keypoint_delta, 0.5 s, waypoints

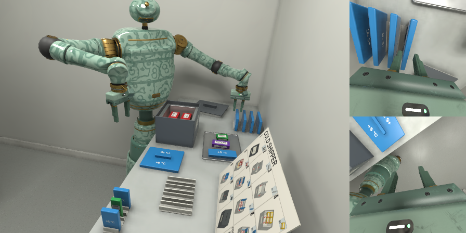R -224 406 830, 0 100 0, -54 0 -84, 56. L 401 520 1195, -1 100 0, -97 -1 25, 30. Base. Camera 1498, 1 44 90, 100 -2 0

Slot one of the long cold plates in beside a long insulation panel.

R500500500 L502522495500499499500499500 B500500500
